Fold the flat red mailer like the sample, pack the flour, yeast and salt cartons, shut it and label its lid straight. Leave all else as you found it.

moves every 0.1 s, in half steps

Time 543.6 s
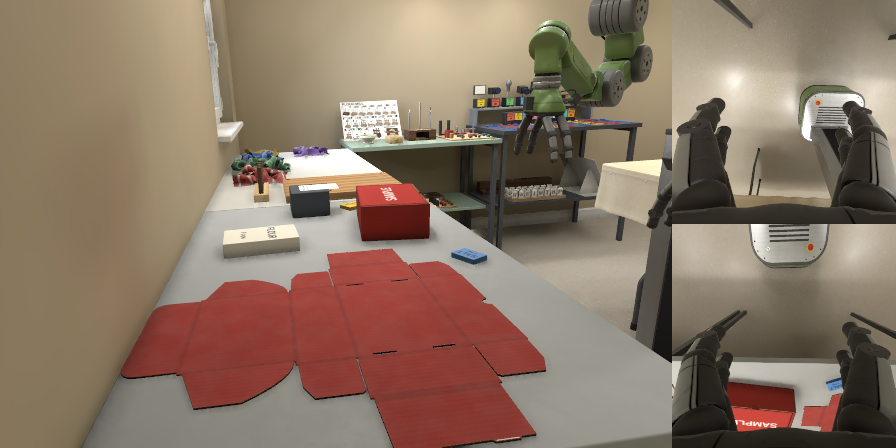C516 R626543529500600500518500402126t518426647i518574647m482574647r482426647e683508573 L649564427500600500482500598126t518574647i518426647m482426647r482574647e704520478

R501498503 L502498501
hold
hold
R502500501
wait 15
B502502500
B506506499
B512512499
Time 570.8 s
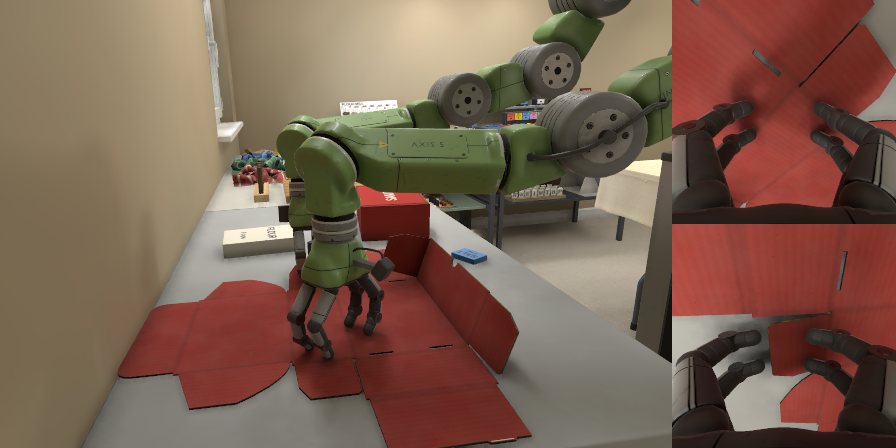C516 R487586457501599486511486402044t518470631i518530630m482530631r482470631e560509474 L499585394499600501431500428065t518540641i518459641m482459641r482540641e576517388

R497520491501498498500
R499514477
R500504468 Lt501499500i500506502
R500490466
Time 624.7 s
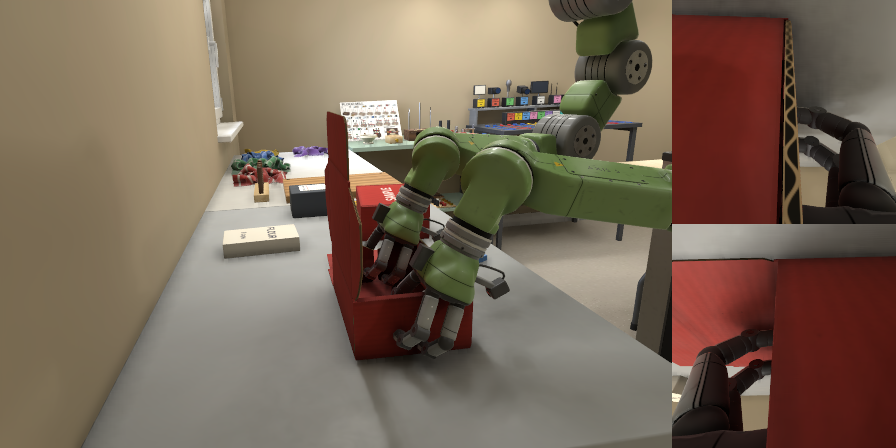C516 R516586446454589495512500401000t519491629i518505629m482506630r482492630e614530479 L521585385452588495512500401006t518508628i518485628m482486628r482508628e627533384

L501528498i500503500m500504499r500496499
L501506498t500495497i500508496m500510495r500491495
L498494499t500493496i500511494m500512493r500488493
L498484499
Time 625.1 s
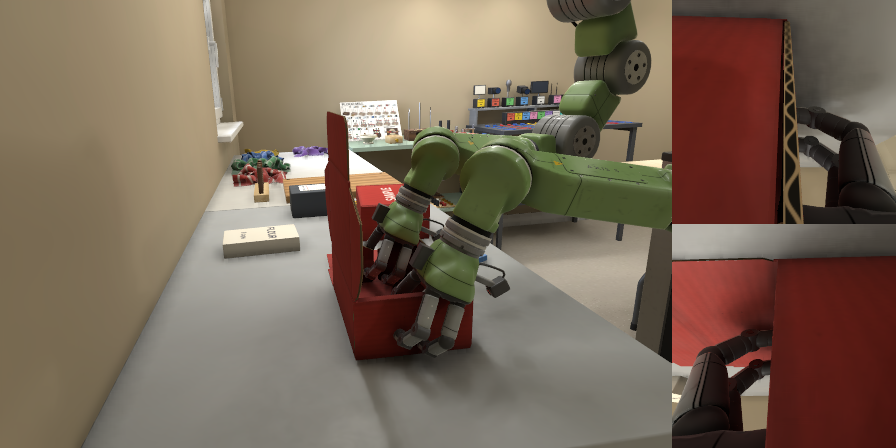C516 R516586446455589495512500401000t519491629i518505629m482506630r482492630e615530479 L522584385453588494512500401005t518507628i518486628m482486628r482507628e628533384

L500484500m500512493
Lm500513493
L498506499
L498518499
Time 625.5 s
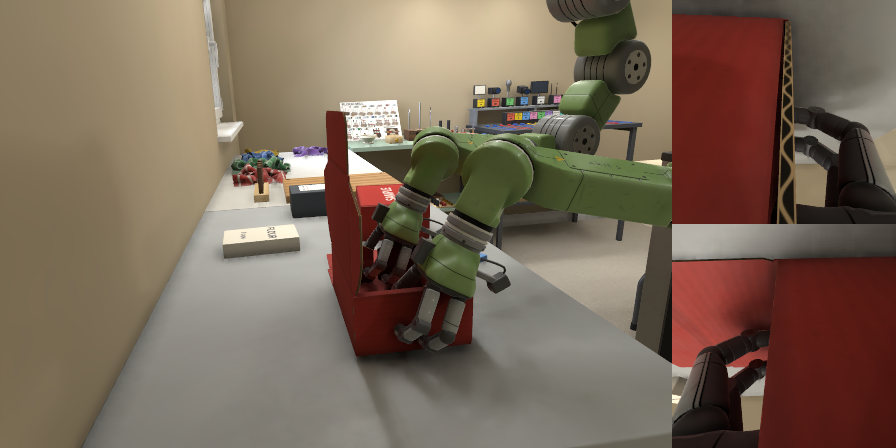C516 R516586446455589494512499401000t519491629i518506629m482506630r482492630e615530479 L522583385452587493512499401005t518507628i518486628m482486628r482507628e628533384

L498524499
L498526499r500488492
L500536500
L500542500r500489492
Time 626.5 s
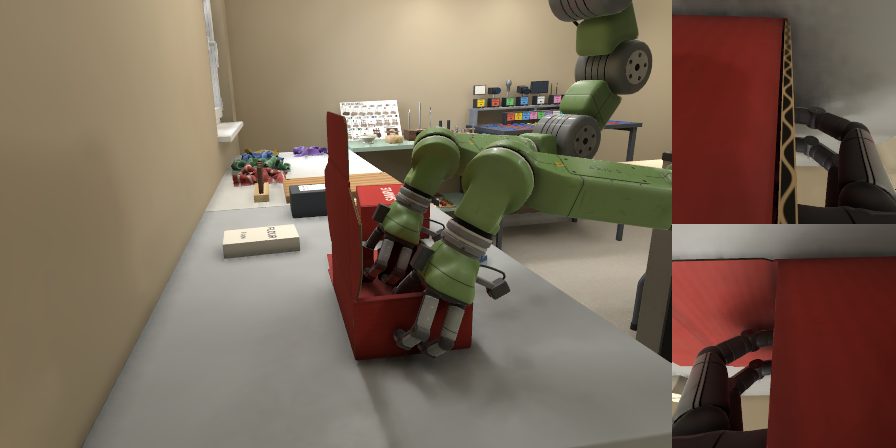C516 R516586446454589495512500401000t519491629i518505629m482506630r482492630e614530479 L521584385452587495512501401005t518507628i518486627m482486628r482507628e627533384

hold
hold
L500530500492496504500t500495497i500509496m500511495r500490494
L500512500487492502500t500497498i500506497m500509496r500492496
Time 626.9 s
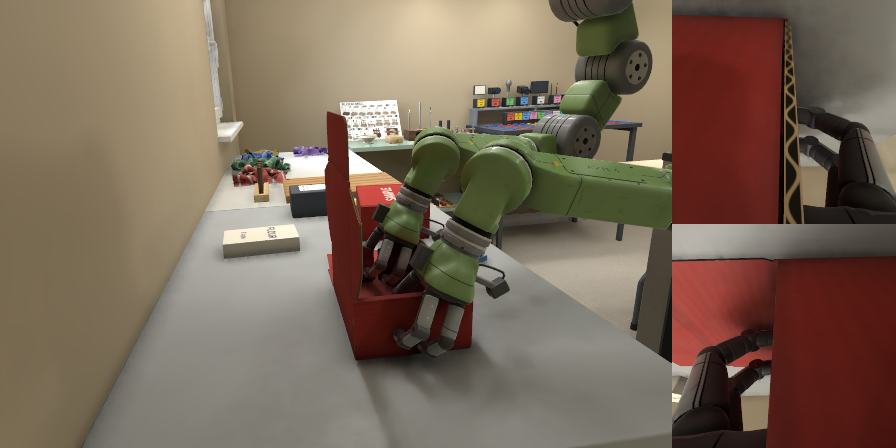C516 R516586446455589495512500401000t519491629i518505629m482506630r482492630e614530479 L521584385453588493512499401005t518507628i518486628m482486628r482507628e627533384

L499508502479486502500t500498499i500505498m500507497r500494497
L499508502472482502500t500499499i500504498m500506497r500495497
L499516502476486503500m500506498r500496498
L497526501484490505500i500502499m500505498r500496498
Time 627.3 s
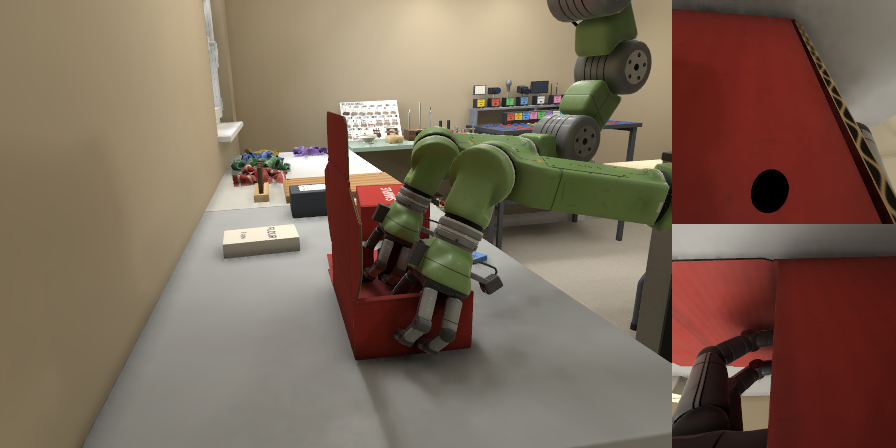C516 R516586446455589495512500401000t519491629i518506629m482506630r482492630e615530479 L521585385454586478520486403006t518509628i518486627m482486628r482508628e626533385

L500534500t500498499i500501500m500503499
L501538498496498501500t500498500i500500501m500503500r500496498
L503536499t500499500i500500501
hold
Lr500496499
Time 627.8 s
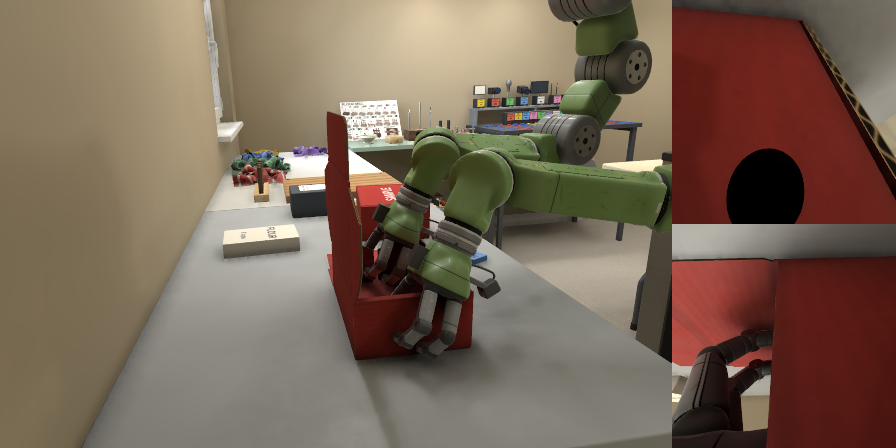C516 R516586446455589495512500401000t519491629i518505629m482506630r482492630e615530479 L521586385453585476522485404006t518510628i518487626m482487628r482509628e625533385

hold
L503530497m500502499r500497499
L503514497501504498500t500499500i500499501m500501500r500499500
L503496499506506500500t500501500i500499500m500499500r500500499
L503486499513510498500i500498500r500501500
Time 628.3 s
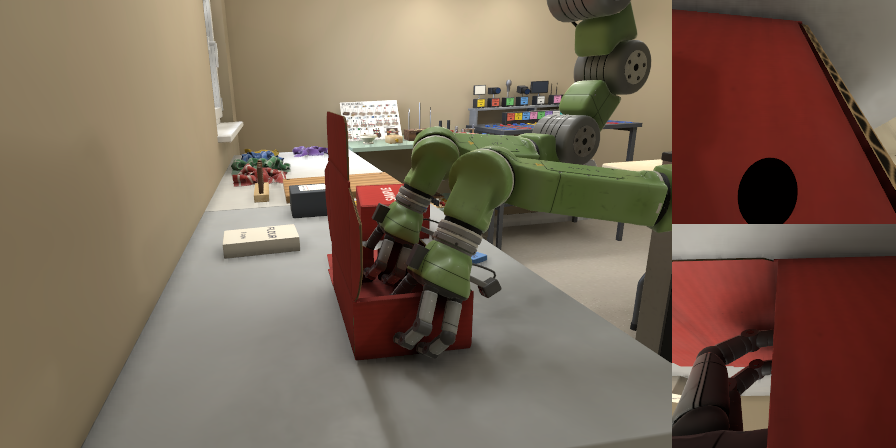C516 R516586446455589495512500401000t519491629i518506629m482506630r482492630e615530479 L521585385454586478520486403008t518511629i518487626m482487628r482511629e626533385

L504478499520512496500t500502500i500498500m500498500r500501500
L506474502521512492500t500502500i500497500m500497500r500502500
L503474503518510491500t500508500i500494500m500493500r500507500
L501482504t500509501i500492502m500493501r500509501
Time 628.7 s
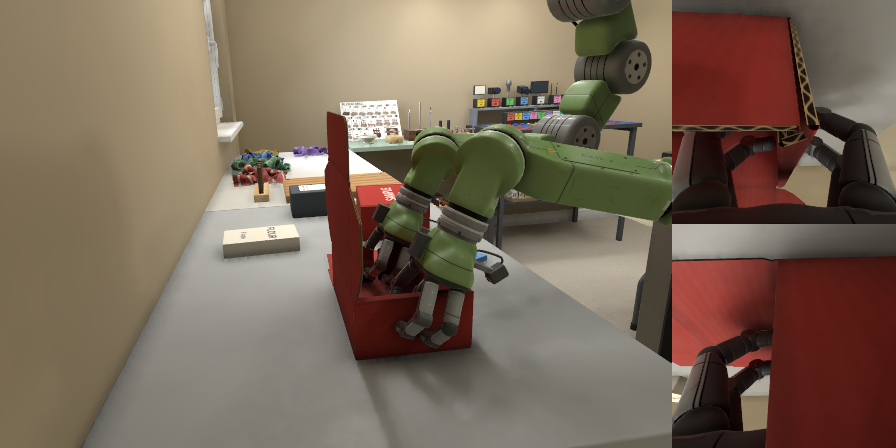C516 R516586446455589495512500401000t519491629i518505629m482506630r482492630e615530479 L522580386457590493513498401015t518514629i518483626m482483628r482513629e625532384

L499494502503502497500i500494503m500495502r500508501
L499498502501500498500i500497503
Li500500502r500503501
Lt500501501m500500501
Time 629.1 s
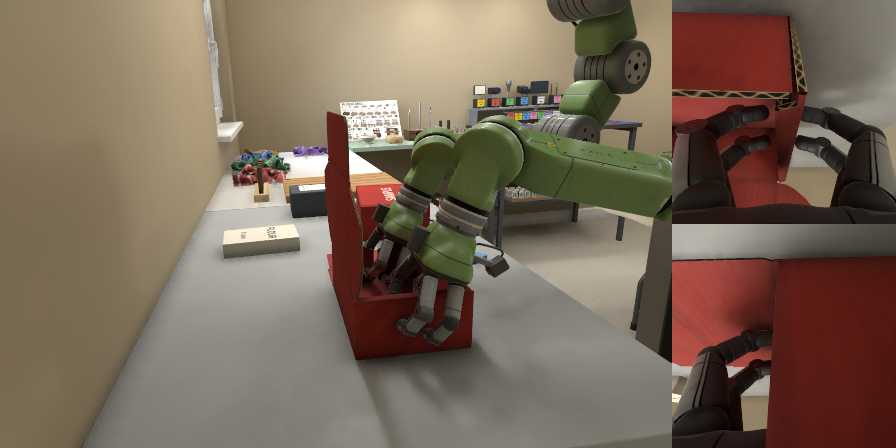C516 R516586446455589495512500401000t519491629i518505629m482506630r482492630e615530479 L522579386458591495512500401027t518521630i518478630m482478630r482521630e625531384

Li500500501
Li500500501
hold
L500502500
L498504499
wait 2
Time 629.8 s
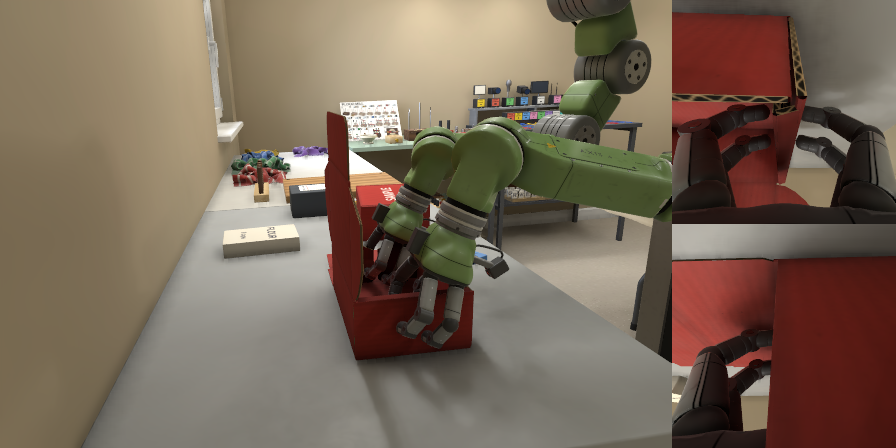C516 R516586446455589495512500401000t519491629i518505629m482506630r482492630e615530479 L522579386458591495512500401028t518522631i518478631m482478631r482521630e625531384

hold
L495506503499500510500t500495500i500505500m500505500r500496501
L492514506498498518500
L494518505i500505500m500505500r500495500
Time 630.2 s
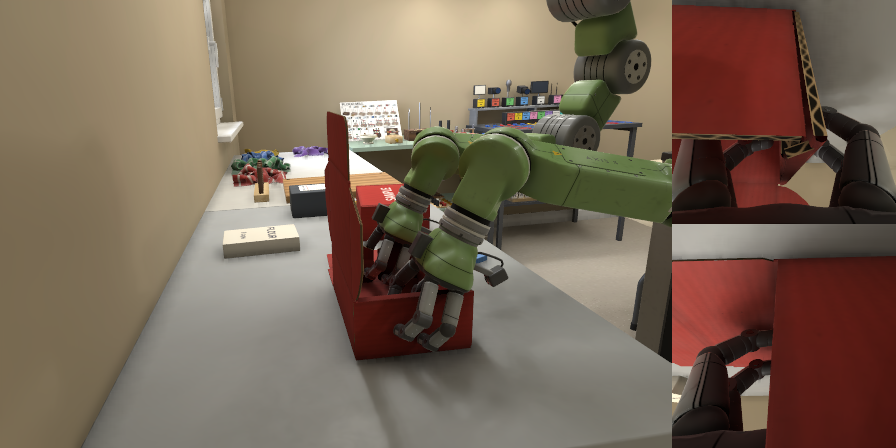C516 R516586446455589495512500401000t519491629i518505629m482506630r482492630e615530479 L521581387451587494513500401020t518518631i518482631m482482631r482519631e627532384

L496514501t500497500i500505500m500505500r500495500
L497512501499500502500i500505500m500505500r500495500
L499512502t500497500i500505500m500505500r500495500
L500512500t500497500i500505500m500505500r500495500
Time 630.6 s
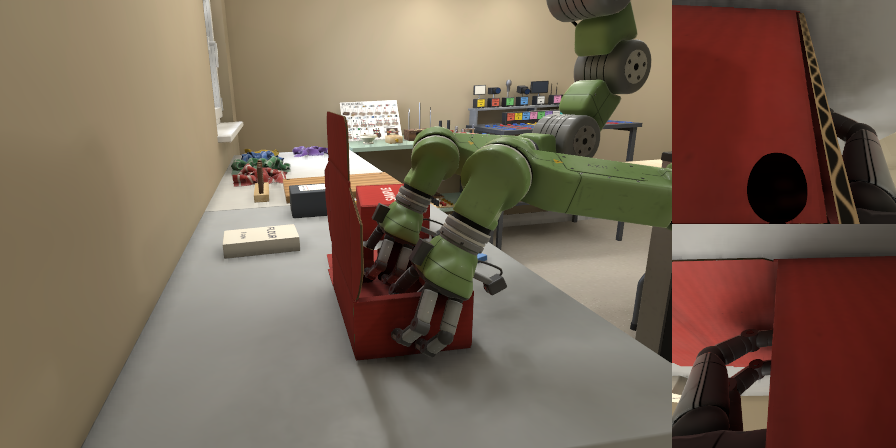C516 R516586446455589495512500401000t519491629i518505629m482506630r482492630e615530479 L521583387450587493513500401012t518515631i518487631m482487631r482514631e628533384

L500516500t500496500i500505500m500505500r500500499
L500524500t501496500i500505500m500505500
L500534500t501501500i500505500m500501500
L500540500t500500499i500501500m500501500
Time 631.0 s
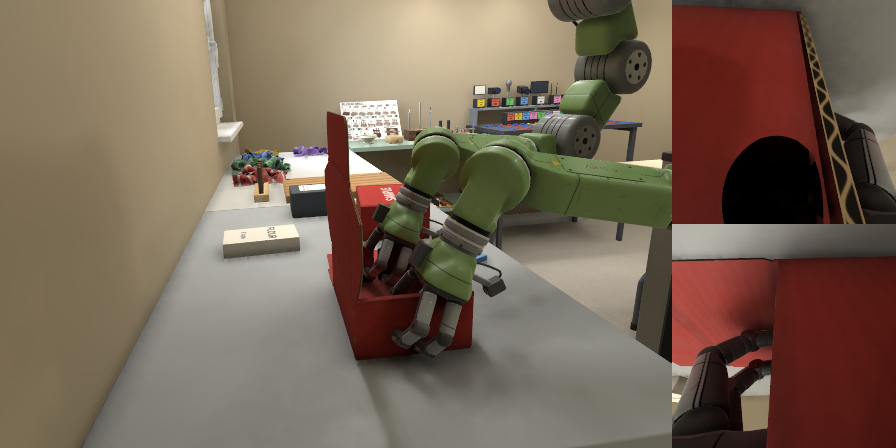C516 R516586446455589495512500401000t519491629i518505629m482506630r482492630e615530479 L521584387451587493513500401006t519514631i518492631m482491631r482514630e628533384

L500546500t500498498i500503498m500503498r500496499
L501546498t500494497i500505496m500507496r500493497
Li500506496m500507496r500492497
hold
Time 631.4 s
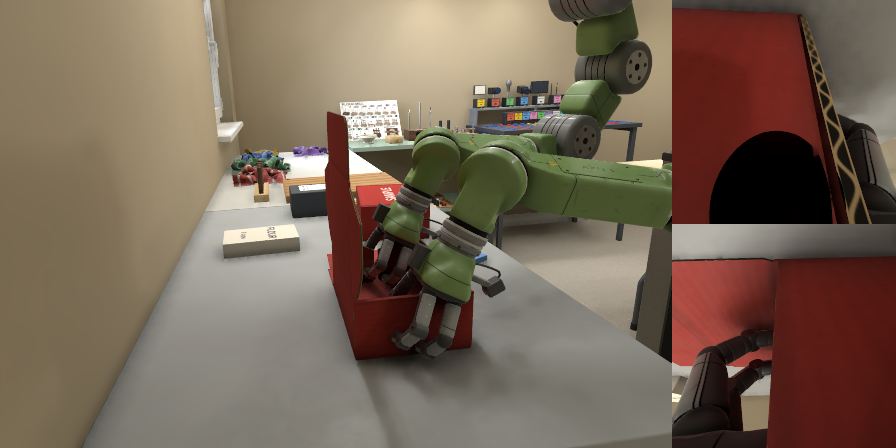C516 R516586446455589495512500401000t519491629i518505629m482506630r482492630e614530479 L521585387452588493513500401005t519513630i518492630m482492630r482513630e626533384

Lr500493497
R501518503t500509495i500485491m500485490r500516490 Lt500493496i500508495m500508495r500491495
R501514503t500503498i500494497m500494497r500506497 L501534498t500489494i500514491m500514491r500485492
R502510501t500499500i500500501m500501500r500499500 L501526498t500486491i500518487m500519487r500480488
R502506501t500498500i500501500 L501522498m500519486
R502502501t500498500i500502500m500502500r500498500 L500518500i500519486r500480487
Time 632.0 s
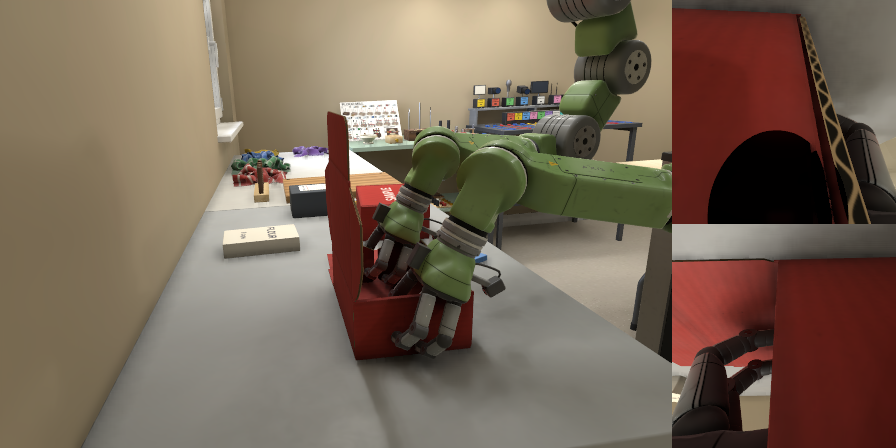C516 R516586446455589495512500401001t519489629i518506629m482507630r482490631e615530479 L521585387452588493513500401004t519512630i518492630m482492630r482513630e627533384

R502498501t500498500i500503500m500502500r500498500 L500516500
R500490500500498500500t500494500i500508500m500508500r500494500 L500512500
R498470499501500490500t500489501i500514501m500513500r500489500
R498450499502500480500t500485501i500518501m500517500r500485500
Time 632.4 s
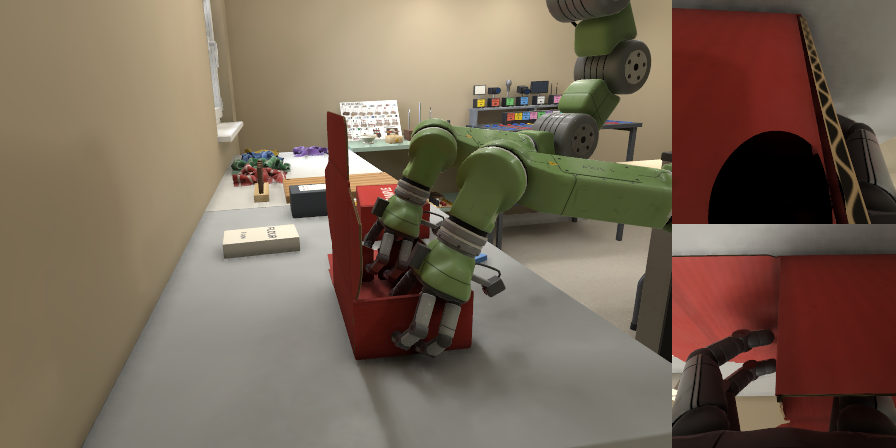C516 R517582446459591495513500401019t519481630i518516630m482516630r482483631e614529479 L521585387452588493513499401004t519513630i518492630m482492630r482513630e627533384

R498434499503500471500t500486502i500517501m500516500r500485500
R501428504504500468500
R498422520502500475500
R496430539497500482500
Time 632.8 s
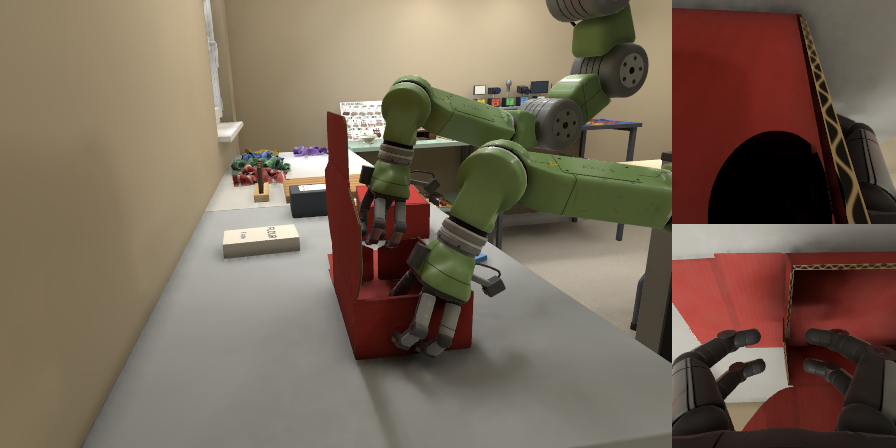C516 R517567449476597496513499401044t519469632i518529631m482529630r482471631e604521476 L521585387452588493513500401004t519513630i518492630m482492630r482513630e627533384

R491464567493498481500
R487502588490498474500t499501499 L501512498
R483534593488498473500 L502512494501502504500
R485550587488498479500 L502512488
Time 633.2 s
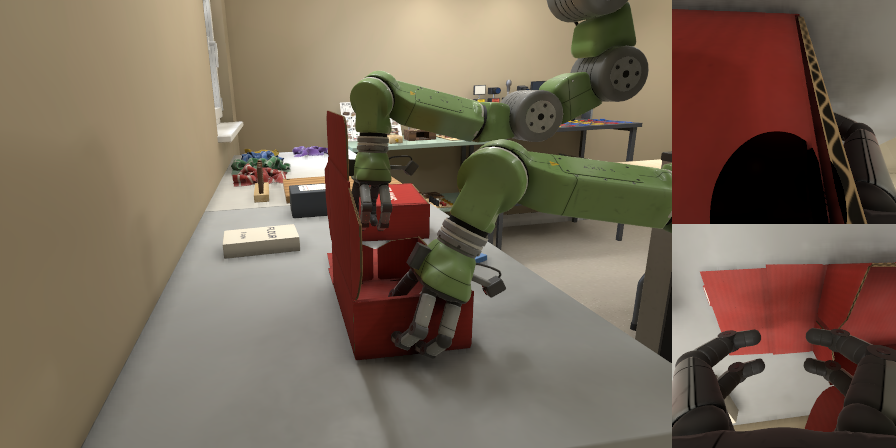C516 R515569466493599487513488402044t518470631i518530631m482530630r482470631e596517479 L521585386452588494512500401004t519512630i518492630m482492630r482513630e627533384

R488564578488498484500e469502526 L504512482501504504500
R491568568491500489500e471504524 L505512478
R493560554492500493500 L507512479499506504500
R496546539495500496500 L508512482
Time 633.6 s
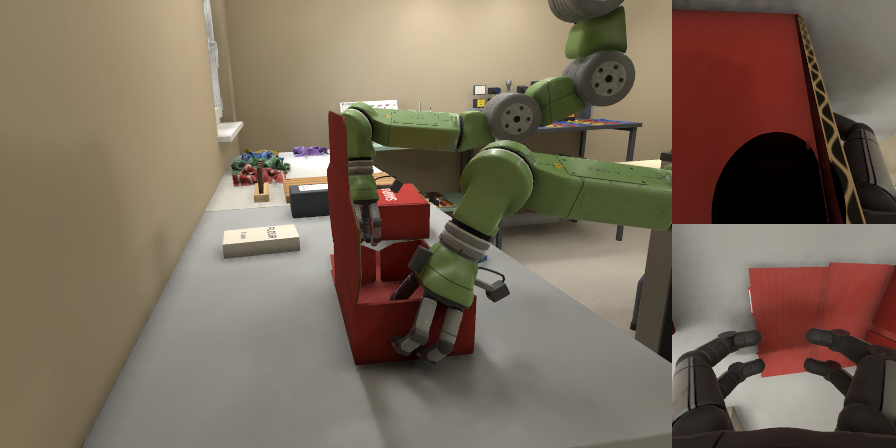C516 R513582480501598479513479403044t518470631i518530631m482530630r482470631e590518485 L521585383452588495510500400004t519512630i518492630m482492630r482513630e628533384

R498524520499500497500 L505516491501500504500
L505518497501494504500
L504520499
L504520499501498504500
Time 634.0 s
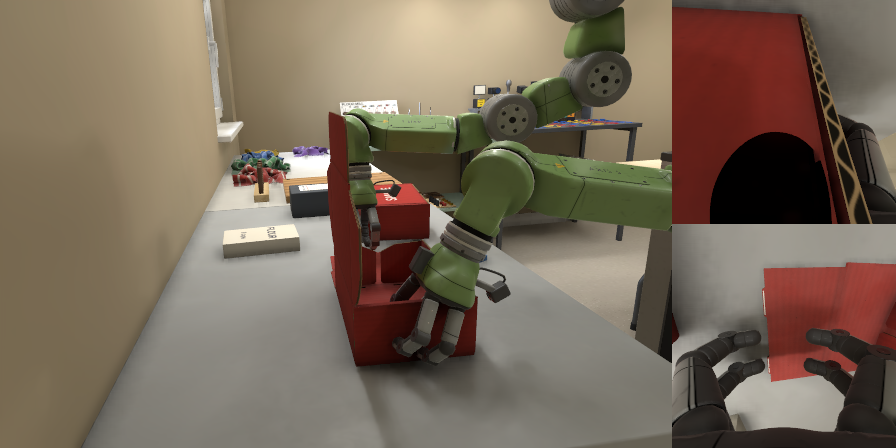C516 R513584481502598479513479403044t518470631i518530631m482530630r482470631e588519486 L521585383452588494512500401004t519512630i518492630m482492630r482512630e628533384

hold
R500500500
R500502500
R505512497498504499500
R508522494494508498500
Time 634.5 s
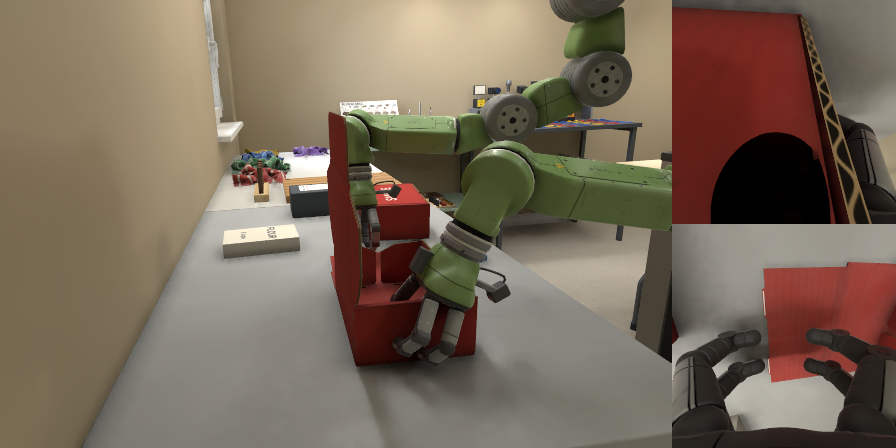C516 R513585481502598479512479403044t518470631i518530631m482530630r482470631e589519486 L521585383452588494512500401004t519512630i518492630m482492630r482512630e628533384

R507520490494506498500
R502508486496502499500
R504502482498500499500
R505502478
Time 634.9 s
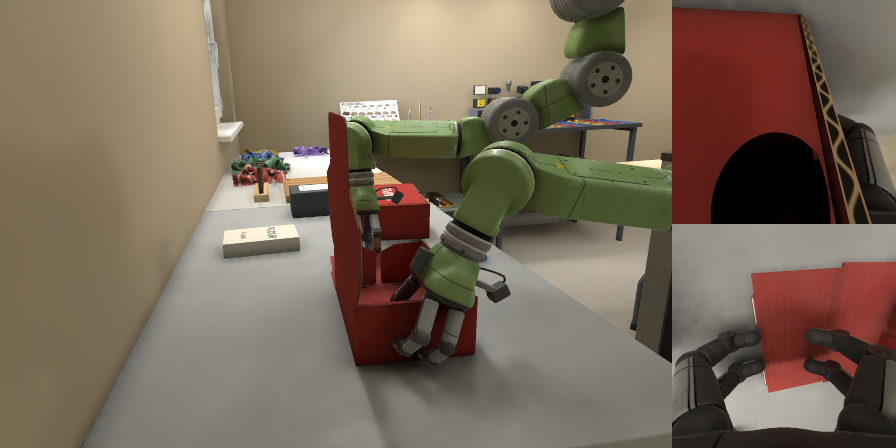C516 R514587479502597476509476403045t518469630i518530631m482530630r482470631e589520485 L521585383452588494512500401004t519512630i518492630m482492630r482512630e628533384

R504494482t501501500
R502484486i500497499m500497499r500505499
R502470486500500500500t500507498i500493498m500493498r500511497
R504456480502500501500t500511497i500489496m500489497r500516495
